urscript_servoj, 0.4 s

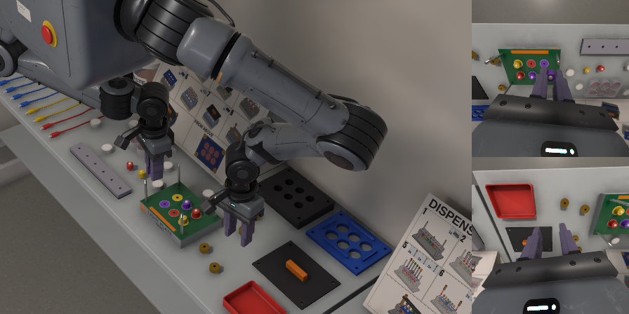R joints 54 54 -117 118 -44 -43 131, 205 -246 138, 0 -1 -100, -17 99 -1, 36. L joints -13 19 -59 110 22 -87 29, 180 40 134, 0 1 -100, 17 98 0, 17. Torso joints 727. Base. Camera -609 -1149 1381, 51 58 -64, 77 -63 4
servoj([0.9372, 0.9339, -2.0348, 2.0547, -0.7658, -0.7483, 2.2940]) # right
rq_move(158) # right
servoj([-0.2258, 0.3373, -1.0234, 1.9134, 0.3835, -1.5138, 0.4997]) # left
rq_move(210) # left
set_torso([0.727])
set_base([0.000, 0.000, 0.0000])

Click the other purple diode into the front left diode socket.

servoj([0.9379, 0.9347, -2.0345, 2.0544, -0.7655, -0.7464, 2.2927]) # right
servoj([-0.2253, 0.2304, -0.9595, 1.7361, 0.3441, -1.4100, 0.4629]) # left
rq_move(255) # left
